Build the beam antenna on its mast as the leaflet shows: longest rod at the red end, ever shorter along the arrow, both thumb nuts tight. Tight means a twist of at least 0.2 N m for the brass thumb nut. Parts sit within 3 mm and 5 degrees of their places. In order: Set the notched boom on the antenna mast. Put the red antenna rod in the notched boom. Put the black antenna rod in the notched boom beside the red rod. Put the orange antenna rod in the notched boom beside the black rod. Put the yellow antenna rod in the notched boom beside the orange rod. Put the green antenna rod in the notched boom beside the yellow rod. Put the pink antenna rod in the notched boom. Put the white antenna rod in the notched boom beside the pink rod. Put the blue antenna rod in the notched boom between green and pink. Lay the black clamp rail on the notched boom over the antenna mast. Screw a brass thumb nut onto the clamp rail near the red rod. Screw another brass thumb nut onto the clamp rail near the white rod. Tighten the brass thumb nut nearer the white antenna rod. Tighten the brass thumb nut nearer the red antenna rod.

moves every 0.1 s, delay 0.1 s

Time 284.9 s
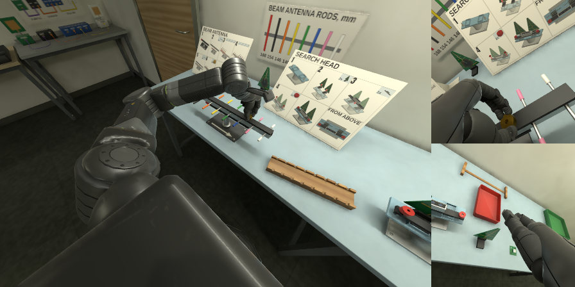C552 R633553198499599490593505537029t556604575i527643597m504653602r482644597l460623585e589544130 L528596363499600500431499428016t520468624i525438625m508437625r490460560l479460554e436570348 E545550

L500499500500517500500i495522491r500499498l500499498
L499499502500512500500t498464481i496520492m502519490
L499499503500508500500t497465482r499499499l500499499
L499499503500507500500
L499499504500506500500t495467482i495517492m505520489r500499499
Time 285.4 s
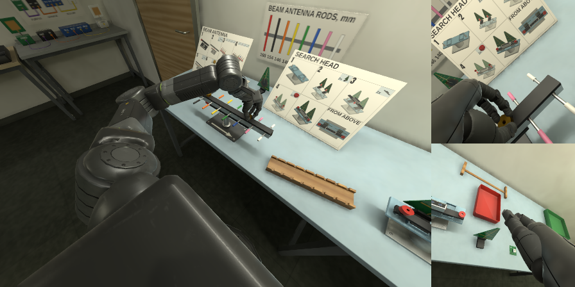C552 R633553198499599490593505537029t556604575i527643597m504653602r482644597l460623585e589544130 L529596362500600500415500447008t521464623i525441624m500439624r490458557l478459551e432569348 E545550

L499499504500506500500
L499499504500508500500t493467482r500499499
L500499503500513500500
L500499502499517500500t490468483i495519492
L500499502499519500500
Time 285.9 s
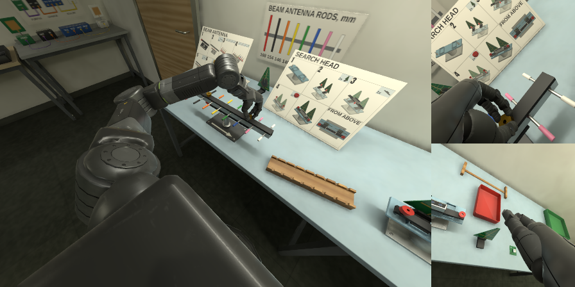C552 R633553198499599490593505537029t556604575i527643597m504653602r482644597l460623585e589544130 L529596362500600500409500459009t523463623i525440625m502439625r490457556l478458551e431569347 E545550

L500499502499517500500t488468482
L500499502500513500500
L500499502500509500500
L500499503499507500500
L500499503499507500500
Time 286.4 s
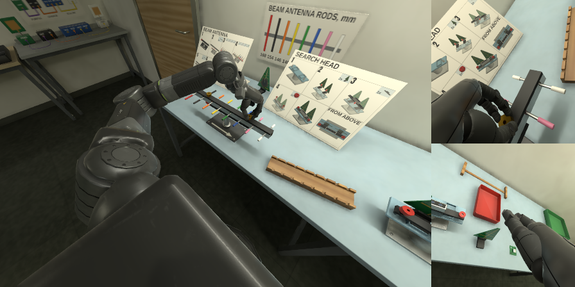C552 R633553198499599490593505537029t556604575i527643597m504653602r482644597l460623585e589544130 L529596362500600501402500481009t523463623i524440625m502439625r490457556l478458551e431569347 E545550

L500499502499507500500
L500499502500507500500
L500499502499507501500
L500499502499507501500
L501499502499508500500e502498501
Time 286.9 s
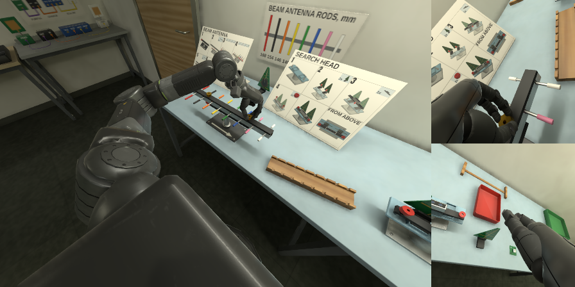C552 R633553198499599490593505537029t556604575i527643597m504653602r482644597l460623585e589544130 L529596362500600500400500491009t523463623i524440625m502439625r490457556l478458551e431569347 E545550

L500499502500508500500
L500500501500500500500
hold
hold
hold
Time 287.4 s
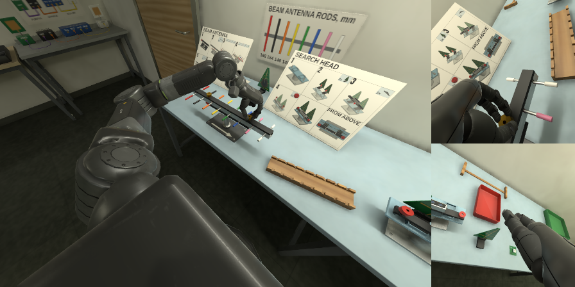C552 R633553198499599490593505537029t556604575i527643597m504653602r482644597l460623585e589544130 L529596362501600501400501495009t523463623i524440625m502438625r490457556l478458551e431569347 E545550

hold
Lt492470485i497518492
Lt495487495i499508497m502510495
Lt500501500i499500500m500499500
Li499498500
Lt499501500i499498500m500498500
Lt499501500i500498500m500498500
